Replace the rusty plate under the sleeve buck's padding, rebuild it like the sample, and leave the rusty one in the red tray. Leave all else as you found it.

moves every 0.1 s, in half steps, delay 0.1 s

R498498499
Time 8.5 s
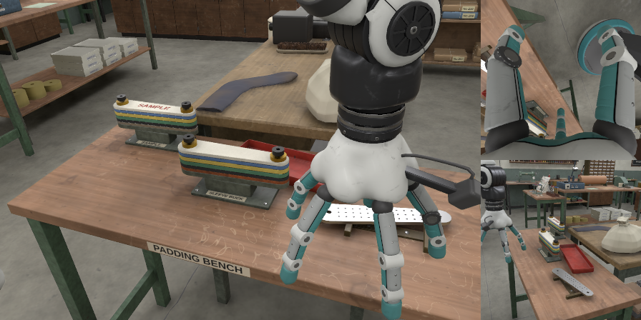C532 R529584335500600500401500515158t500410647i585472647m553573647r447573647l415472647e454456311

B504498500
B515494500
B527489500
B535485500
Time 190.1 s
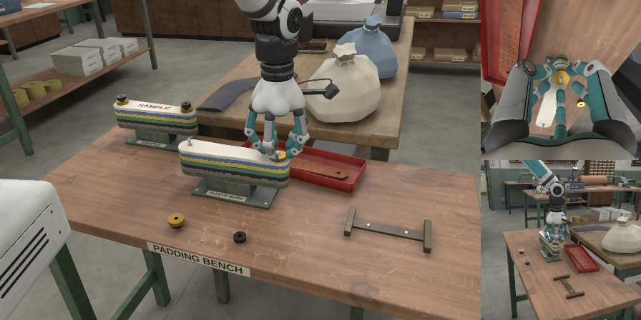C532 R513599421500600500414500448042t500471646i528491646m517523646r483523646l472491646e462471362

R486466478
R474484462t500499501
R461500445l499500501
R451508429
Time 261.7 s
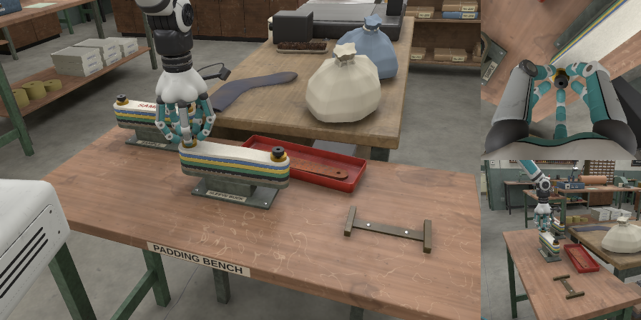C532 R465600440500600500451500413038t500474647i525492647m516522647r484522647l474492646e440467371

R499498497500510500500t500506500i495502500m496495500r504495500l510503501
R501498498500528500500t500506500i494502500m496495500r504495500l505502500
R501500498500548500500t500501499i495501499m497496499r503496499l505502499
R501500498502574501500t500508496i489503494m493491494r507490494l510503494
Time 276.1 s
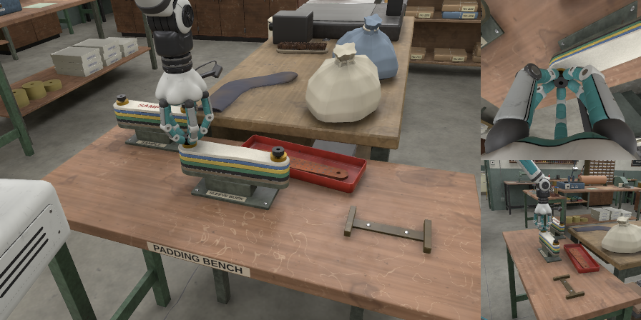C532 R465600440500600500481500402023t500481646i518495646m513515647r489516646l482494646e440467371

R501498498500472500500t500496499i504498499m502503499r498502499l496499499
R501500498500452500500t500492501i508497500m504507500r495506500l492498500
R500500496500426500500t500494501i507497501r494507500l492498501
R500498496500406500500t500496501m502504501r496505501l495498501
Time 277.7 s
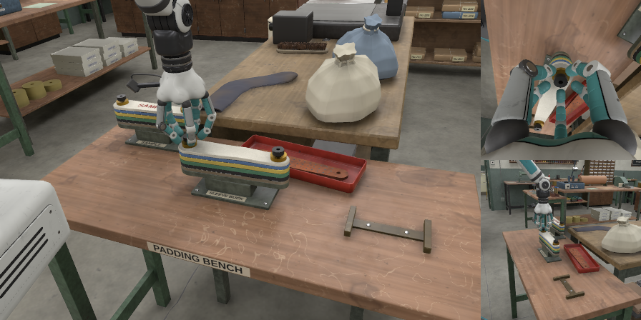C532 R465600440500600500576500565038t500473647i525492646m516522647r484522647l474491647e440466371

R499498497500396500500
R499500497500396500500
R501500498500398500500
R501498498500398500500
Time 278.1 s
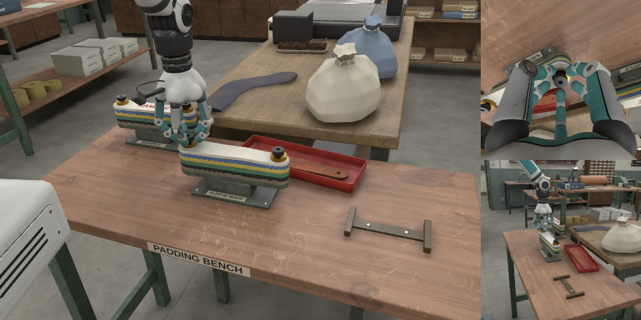C532 R465600440500600500509500600038t500473647i525492646m516522647r484522647l474491647e440466371

R501498498500396500500
R501498498500396500500
R501498498501398498500
R501498498501398498500
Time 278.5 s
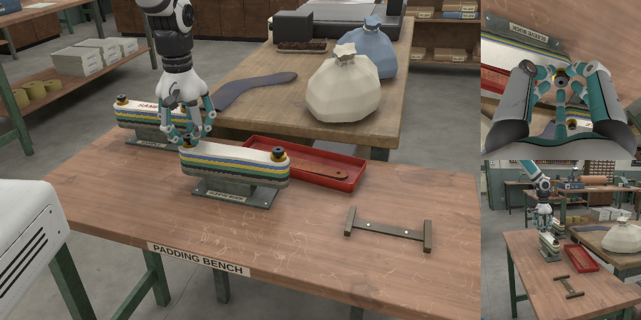C532 R465600440500600500437500578038t500473647i525492646m516522647r484522647l474491647e440467371

R499498497500396500500
R499498497500396500500
R501498498500398500500
R501498498500398500500
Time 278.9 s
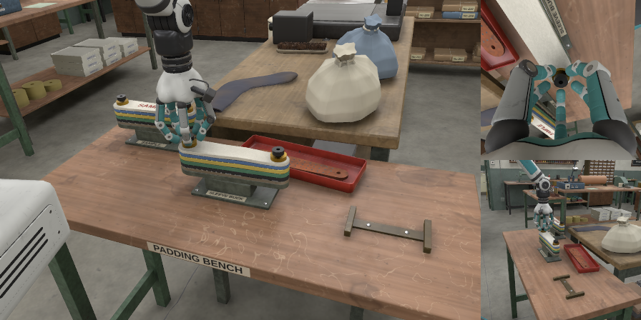C532 R465600440500600500401500512038t500473647i525492646m516522647r484522647l474491647e440466371

R501498498500396500500
R501498498500396500500
R501498498500406500500
R499498497500424500500
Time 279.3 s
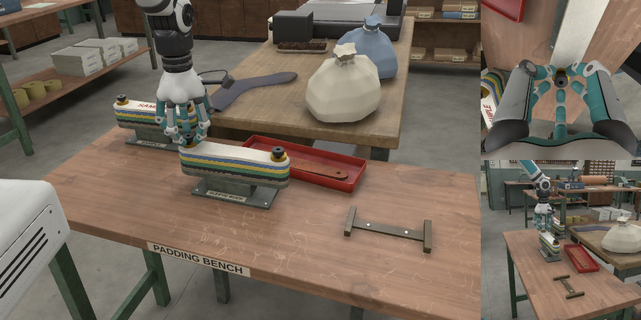C532 R465600440500600500421500439038t500473647i525492646m516522647r484522647l474491647e440467371

R499498497501448498500
R501498498500476500500
hold
hold
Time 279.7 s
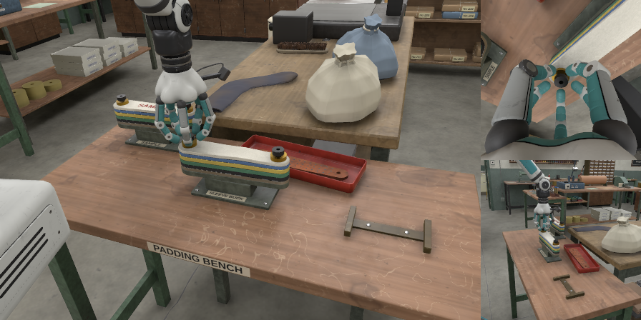C532 R465600440500600500451500413038t500473647i525492646m516522647r484522647l474491647e439467371

hold
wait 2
R499502497
hold
hold
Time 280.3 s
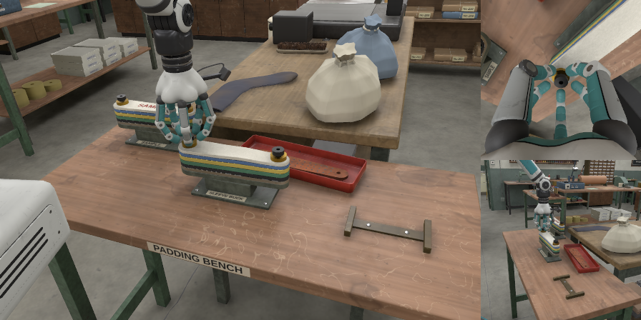C532 R465600440500600500451500413038t500473647i525492646m516522647r484522647l474491647e440467372

hold
Rt500503500i498501501m498498500r502497500l503501500
Rt500507500i495502501m496495500r504495500l506502500
R501498498502504501500t500510500i491503500m494492500r506492500l509503500
R501498498502510501500t500505500i494502500m497496500r503496500l505502500
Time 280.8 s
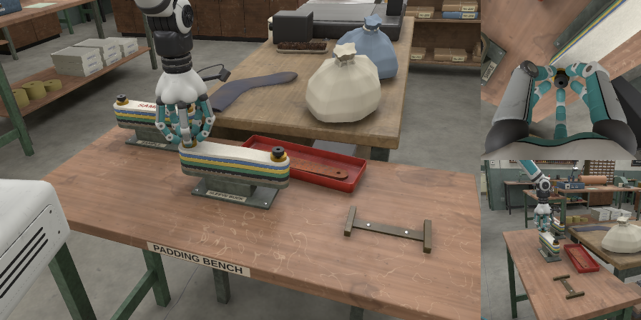C532 R465601440500600500451500413033t500476647i524492647m515520647r485520647l476492647e440467372

R502498496500528500500t500505500i494502500m496495500r503495500l505502500
R502500496500548500500t500504498i495501498m497496498r503496498l504501498
R501500498500574500500t500509496i489504494m493490494r507490494l511503494
R499498497500594500500t500513492i483506489m489486489r511485489l517505489
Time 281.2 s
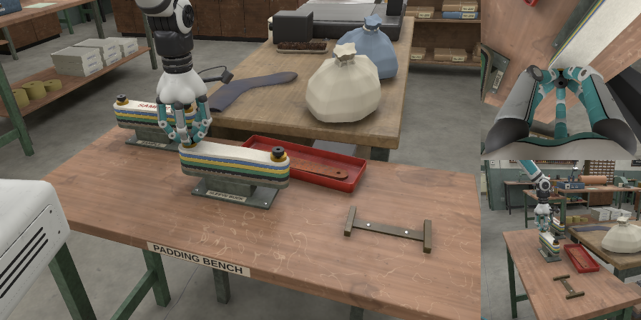C532 R465601440500600500434500425021t500482647i518494648m511515647r489515647l482494647e440467371

R499498497500602500500t500517490i478508485m486482485r514480485l522507486
R501498498500602500500t500518488i476508483m485480483r515479483l524507484
R501496498500602500500t500520487i474509481m484479482r517478481l526507482
R501496498500604500500i474508481l526506482
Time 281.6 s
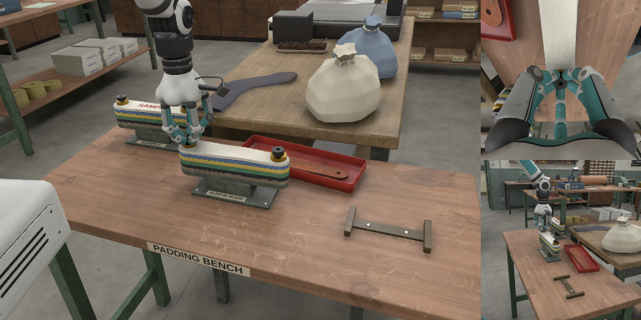C532 R465601440500600500401500488018t500484646i517495646m510513646r489514646l483496645e440467371

R499496497500604500500t500519488
R499496497500604500500
R501496498500604500500
R501496498500602500500
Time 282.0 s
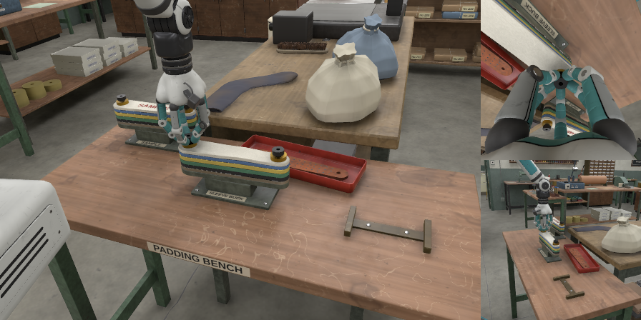C532 R465601440500600500421500561018t500484646i516495646m510513646r490514646l483496645e440467372

R501496498500602500500
R501496498500604500500m483479482l526505483
R501496498502604501500
R501496498502604501500
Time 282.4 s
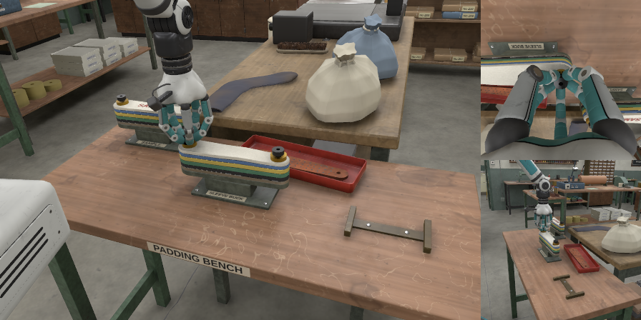C532 R465601440500600500485500599018t500484646i516495646m510513646r490514646l483496645e440467372

R501496498500604500500
R501496498500602500500
R501496498500602500500
R501496498500604500500m483480482l526504483
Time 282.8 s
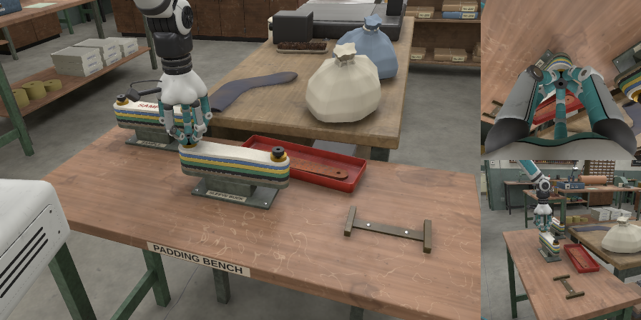C532 R465601440500600500558500581018t500484646i516495646m510513646r490514646l483496645e440467372

R501496498500604500500
R501496498502602501500
R501496498502602501500
R501496498500604500500
